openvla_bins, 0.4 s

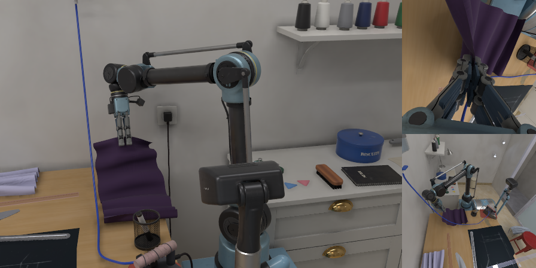R -284 25 1663, 12 99 -3, 29 -6 -95, 2. Camera 1636, 1 -93 -37

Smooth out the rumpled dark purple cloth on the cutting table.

100 165 185 150 117 132 0
